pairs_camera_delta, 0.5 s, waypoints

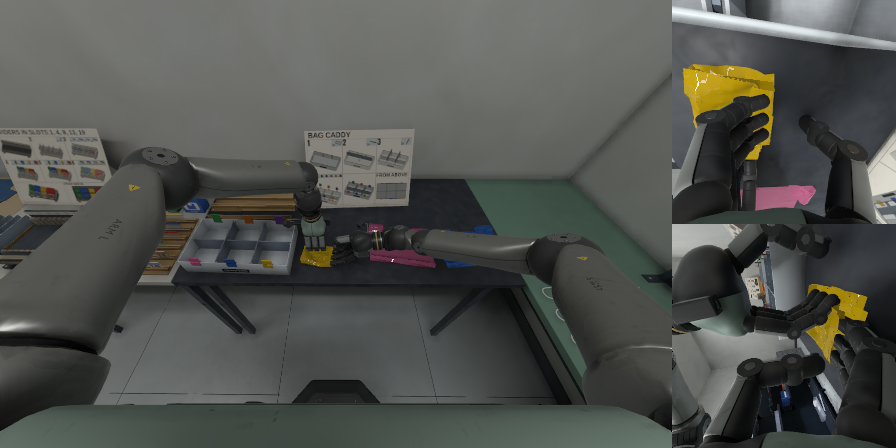R -29 75 729, -98 14 16, 21 64 74, 19, tips 0 27 111, 23 64 147, 0 63 147, -23 63 147. L -66 58 811, 6 57 82, 0 -82 57, 35, tips 0 27 145, 23 -25 146, 0 -25 146, -23 -25 147. Base. Head 0 49. Camera 1431, 0 -66 -75

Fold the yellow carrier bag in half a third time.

R: position x=+25 y=-6 z=-7 rotation rx=-0.1 ry=+0.2 rz=-0.1 grip=+3 thumb thumb_x=+0 thumb_y=+0 thumb_z=+0 index index_x=+0 index_y=+3 index_z=+0 middle middle_x=+0 middle_y=+3 middle_z=+0 ring ring_x=+0 ring_y=+2 ring_z=+0 | L: position x=-1 y=+2 z=+2 rotation rx=+0.0 ry=+0.2 rz=+0.0 grip=+1 thumb thumb_x=+0 thumb_y=+1 thumb_z=+0 index index_x=+0 index_y=-3 index_z=+2 middle middle_x=+0 middle_y=+0 middle_z=+0 ring ring_x=+0 ring_y=+0 ring_z=+0 | base forward=+0 left=+0 turn_left=+0.0 | head pan=+0.3 tilt=+0.1
